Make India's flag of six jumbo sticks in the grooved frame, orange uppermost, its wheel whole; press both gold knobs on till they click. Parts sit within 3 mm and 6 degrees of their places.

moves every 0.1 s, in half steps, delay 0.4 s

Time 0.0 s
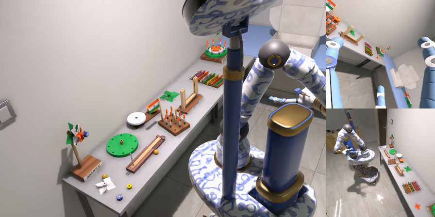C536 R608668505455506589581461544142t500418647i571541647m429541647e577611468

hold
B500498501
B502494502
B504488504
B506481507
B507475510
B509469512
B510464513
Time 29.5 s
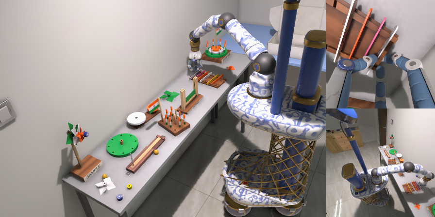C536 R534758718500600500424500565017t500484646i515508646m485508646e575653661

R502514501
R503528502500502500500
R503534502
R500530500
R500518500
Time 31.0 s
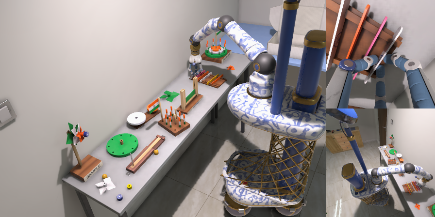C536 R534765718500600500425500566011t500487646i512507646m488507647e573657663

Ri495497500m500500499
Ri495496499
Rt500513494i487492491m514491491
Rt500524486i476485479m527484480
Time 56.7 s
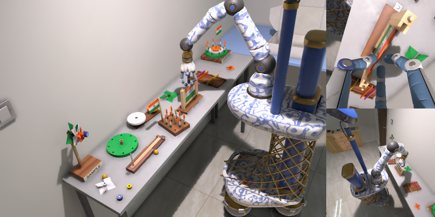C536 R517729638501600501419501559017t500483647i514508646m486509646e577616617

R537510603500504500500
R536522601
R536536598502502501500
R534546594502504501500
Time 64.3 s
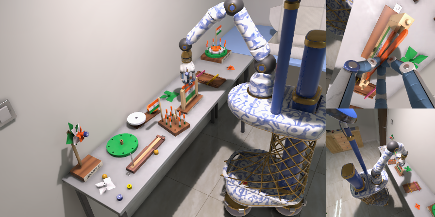C536 R515733635503600501419501558000t500493645i504505645m495505645e574618617

R501500498500496500500
R501500498
hold
Rm532480468
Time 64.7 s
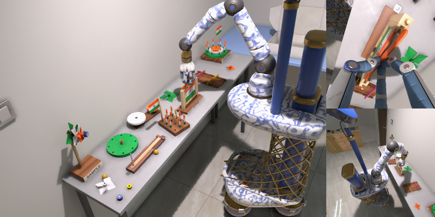C536 R515733635502600501418501558000t500493645i504505645m495505646e574618617

hold
hold
R503500500501496498500
R503500500501494498500
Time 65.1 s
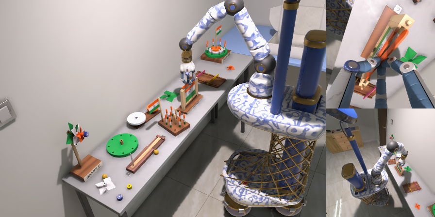C536 R515732635502600501418501557000t500493645i504505645m495505646e574618617

R501498498
hold
hold
hold
R500510500500502500500e498506509
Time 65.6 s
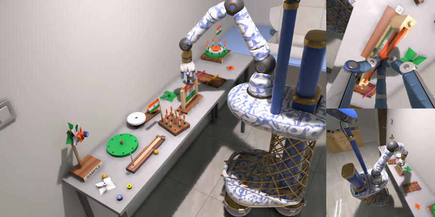C536 R516732635503600501416502555000t500492645i504505645m495505646e575617617

R500520500500504500500
hold
R500504500
hold
hold
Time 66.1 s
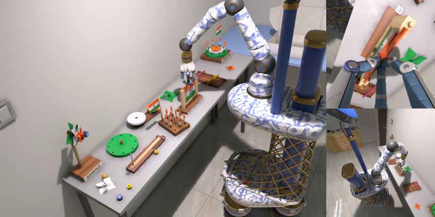C536 R516734635503600502417502556000t500493645i504505645m495505646e574619618

hold
hold
hold
hold
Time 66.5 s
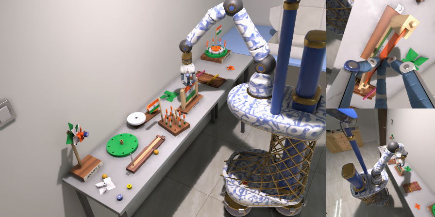C536 R516735635503600502417502556000t500492645i504505645m495505646e574619618

Rt500524484i472482474m528482474
R500502500t500511494i487491491m513492491
Rt500499500i500500501m500500501
Ri501500500m499500500
Rt500499499i501500499m499500499
Rt500499499i501500499m499500499
Rt500496499i504502499m496502499
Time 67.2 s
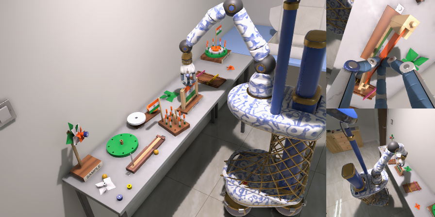C536 R516735635503600502417502556001t500491646i505506646m494506646e573619618

Rt500497500i503500500m497500500
R500484500t500492501i509503501m492503501
R500466500t500488501i513505501m488505501
R502456497503488502500t500486501i515507501m486507501
R503454492506472505500
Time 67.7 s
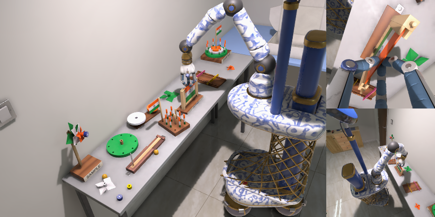C536 R516735635503600501417502556007t500488645i508507645m491507645e573619618

R505458484508464509500i506503500
R505462474508462509500
R507472465508464506500
R509482459508464506500
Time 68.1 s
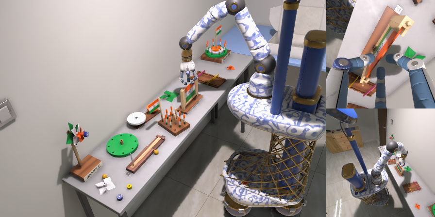C536 R516728634501600503414500551033t500474646i521513646m479512647e579615615

R508488456510462507500
R510490454510462507500
R510492454507462508500
R510494454507464508500
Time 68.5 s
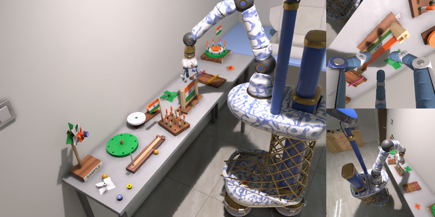C536 R517721628494599509403492524041t500472646i525514646m475515647e587611609

R510494457507466508500
R509494462506468505500
R507496475505480504500
hold
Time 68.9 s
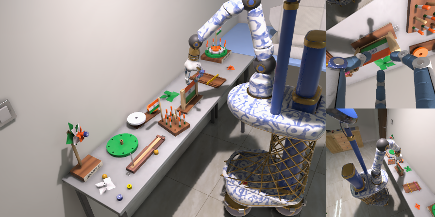C536 R518719618485598512401485495041t500472646i525514646m475515647e593608602

hold
hold
B500501500
B500504500
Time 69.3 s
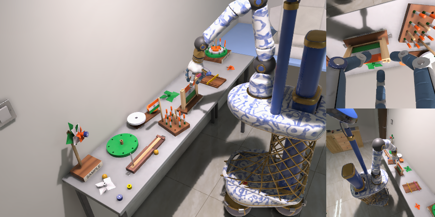C536 R520718612479597513405482476041t500472646i525514646m475515647e597607599

R498500499 B500510500
B500517500
B500523500
B500527499
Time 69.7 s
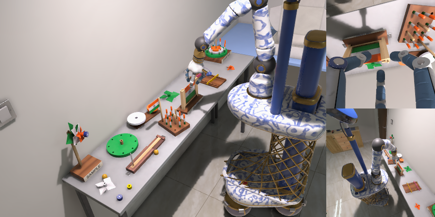C536 R519718611479597513404482476041t500472646i525514646m475515647e597607599

B500532499
B500537500
B500541500
R500500500 B499544499
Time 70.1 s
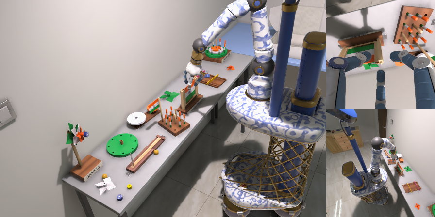C536 R515718605479597513404482476041t500472646i525514646m475515647e592607591

B499547499
B500549500
B500550500
B500550499
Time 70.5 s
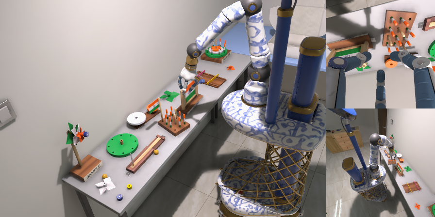C536 R506718591479597513404482477041t500472646i525514646m475515647e582607576

B500550499
B500550499
B500548500
B500545500
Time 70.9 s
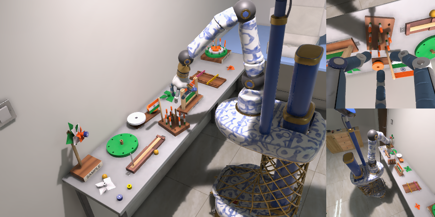C536 R494718573479597513404482477041t500472646i525514646m475515647e570607558

B499542499
B499539499
B500535500
B500530500
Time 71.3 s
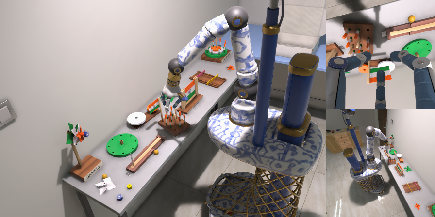C536 R482718555479597513404482477041t500472646i525514646m475515647e558607541

B500524500
B500519500
B500513500
B500508499
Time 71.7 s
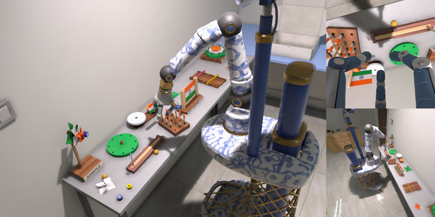C536 R473718542479597513404482477041t500472646i525514646m475515647e550607528

hold
hold
hold
hold
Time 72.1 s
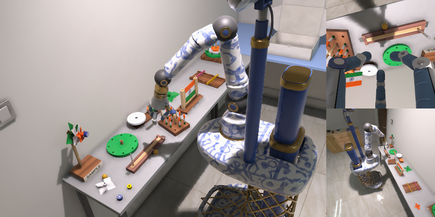C536 R469718536479597513404483477041t500472646i525514646m475515647e546607523

hold
R498516499503494502500m501499499
R495534496505486506500t500507498i491495497m510494496
R493550492507478508500t500502500i499499500m502499500
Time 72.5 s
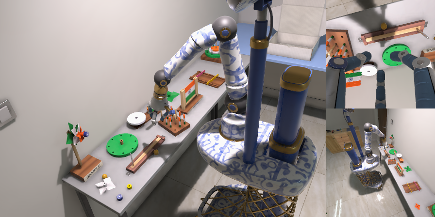C536 R469718536479597513404482477041t500472646i525514646m475515647e546607523

R493560492510472510500t500506498i493496497m507496497
R492564491510470510500t500514494i484490492m516491492
R491564488509472512500t500499501i502501501m497501501
R496548489506478509500
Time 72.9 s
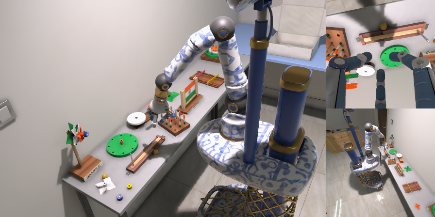C536 R468725535475596514408480467031t500475646i520512645m481511645e543608525

R499530492504486505500
R498520499505490504500m495503502e478508476
R500520497503490502500e479508481
R506524499504490501500e479510501
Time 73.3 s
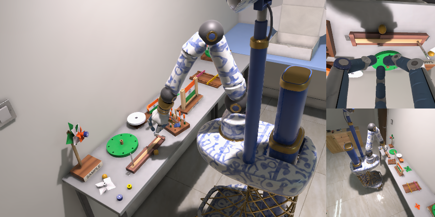C536 R466738533465593514418477448026t500478645i518510644m483510644e532611524

R503524500506490502500e478512529
R497538500506484505500
R494554498507476510500
R492552494506476512500
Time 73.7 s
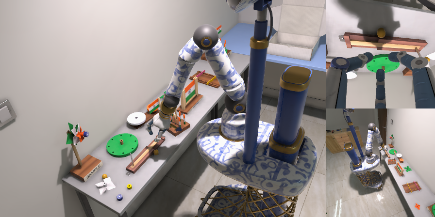C536 R466743533462591514423477441035t500475647i522513646m478513646e527613520

R495538494506482509500
R498522496504488505500
hold
hold
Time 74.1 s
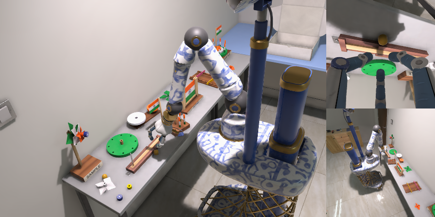C536 R465753532455588512433476429035t500475647i522513646m478513646e517620535

hold
R497518500
R493534502
R492536501
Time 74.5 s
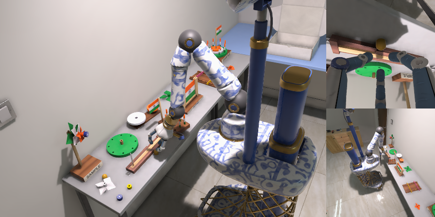C536 R464756531452587511438476426035t500475647i522513646m478513646e514623539

R497532500
R500530500
R500526500e476524505
R500514500
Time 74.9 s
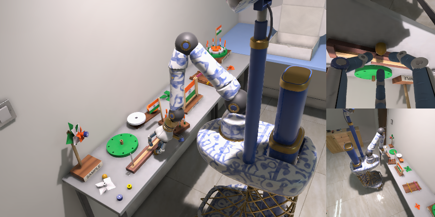C536 R463761532452587511438476426035t500475647i522513646m478513646e509628542

hold
R500500500
hold
Rt500503500i499499500m502499500
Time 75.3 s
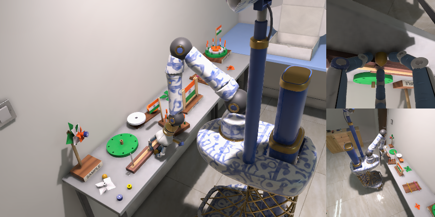C536 R463767531452587511438476425035t500475647i522513646m478513646e504633544

Rt500508500i494497500m507496500
Rt500512500i491495500m510494500
Rt500505500i490495500m509495500
Rt500505500i496498500m506497499
Rt500502499i499499499
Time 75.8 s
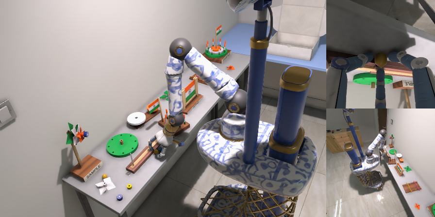C536 R463767531452587511438476425033t500476647i522513646m479512646e504633543

Rt500508497i493495496m511494495
Rt500507497i492494496
Ri492494496m511494495
hold
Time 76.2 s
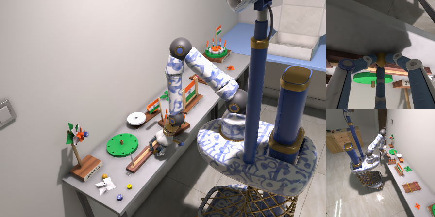C536 R463766531452587511438475425022t500483647i516510647m482510648e504633543

hold
R511504496m508496497
R520504490
R525502487
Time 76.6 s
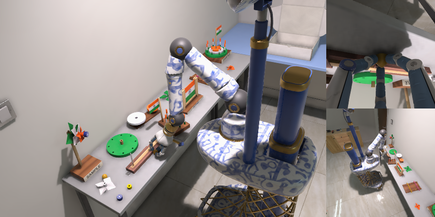C536 R463766531452587511438475425018t500485647i515510647m484509647e504633543

R521500489i493493496m506498498
R515500494
hold
hold
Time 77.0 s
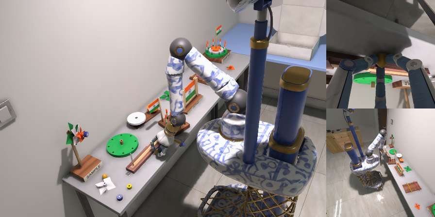C536 R466766530452587511438475425017t500485647i515510647m486508646e504633543

hold
Rt500503499i496496498m503499499
Rt500501500i499500500m501500500
Rt500499500i501501500m499501500
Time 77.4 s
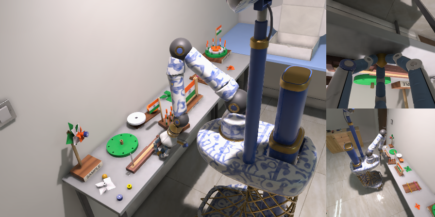C536 R468766529452587511438476425017t500485647i516510647m486508646e504633543

Rt500498500i501501500m498501500
Rt500498500i502501500m498501500
Rt500497500i502501500m497502500
Rt500492500i506503500m493504500
Ri504502499m495503500
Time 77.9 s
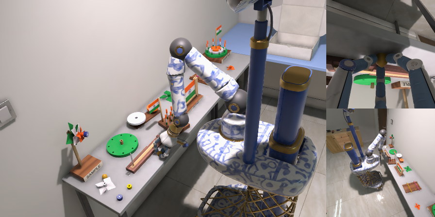C536 R468766529452587511438476425020t500483647i517511647m485509647e504633543

Ri503501499
Ri501500500
hold
hold
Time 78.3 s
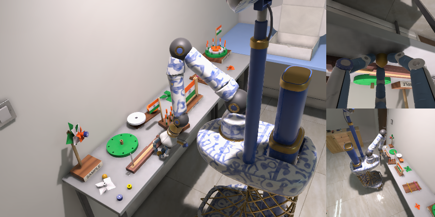C536 R468766529452587511438476425032t500477647i521513647m479512646e504633543

R497502500498500493500
R494504501497498480500
R493504500495496474500t500499500
R492504497495496471500t500498500
R492502497494498478500
hold
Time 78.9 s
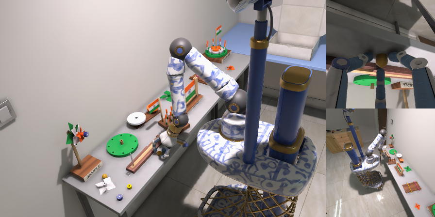C536 R468767529456589510437478426034t500476647i522513647m478512647e505631541

R500502500500500497500t500498500
hold
hold
R500500500
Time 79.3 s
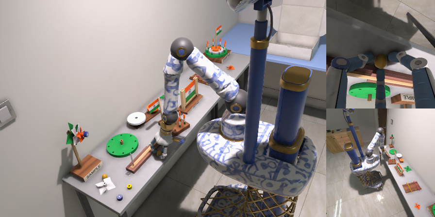C536 R467767529472596506435486425034t500475646i522513647m478512647e505629532

Rt500499501
hold
Rt500504501i495497500m505497500
Rt500510500i490494500m510494500
Rt500512500i490494500
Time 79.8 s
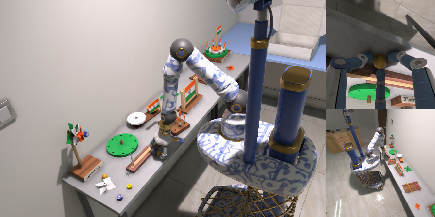C536 R467767529473596506435486425035t500474646i522513647m478512647e505629531

Rt500511495i486491493m514492493
Rt500519489i476485482m525486482
Rt500527482i467480471m534480471
hold
Rt500527483i467482473
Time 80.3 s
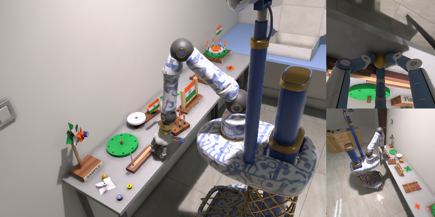C536 R467767529473596506435487425021t500481648i516510648m484509648e505628531

Rt500527483
hold
hold
R500484500
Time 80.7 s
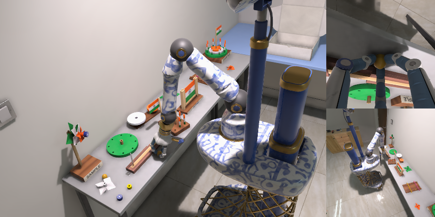C536 R467767529473596506435486425018t500482646i514508646m486509646e505629531

R502466501500502500500
R503442502500508500500
R504424508500512500500
R510414523500514500500i467482473m533480472e574452393
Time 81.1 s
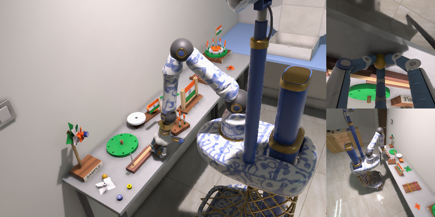C536 R467767529473596506435486425018t500483645i514508646m485509646e506628531

R520414543500518500500e576460420
R532426567501518498500e567468468
R541444584501518498500e552476502
R544456591501520498500e543482516
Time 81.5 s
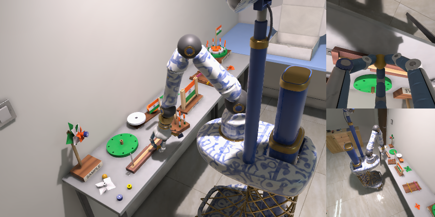C536 R468753530473596508431486429018t500483645i514508646m485509646e519617514

R543458593501518498500
R544458594501518498500
R544460594502518497500e519492505
R543460596502520497500e504498491
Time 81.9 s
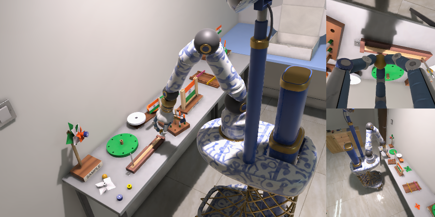C536 R475738545474596510422485439018t500483645i514508646m485509646e532611512

R543460596503520500500e496502495
R545464597503518500500e494502508
R545470600503518500500e487504520
R545478600501518498500e477508527
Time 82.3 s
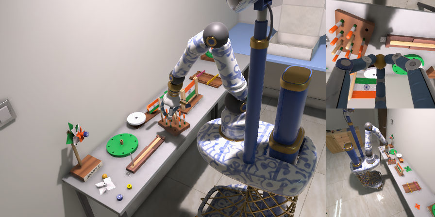C536 R485729565476596514415486450018t500483645i514508646m485509646e538609515

R546484601501518498500e467512533
R546492601503518500500e460516540
R545498600503518500500e456520547
R546500598501518498500e459524554
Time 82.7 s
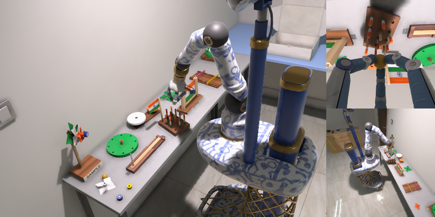C536 R495722585478596517408486462018t500483645i514508646m485509646e535610519

R548500599501518498500e461526561
R546498601503518500500
R548500599503518500500i467483473m533479471
R548500599502518501500
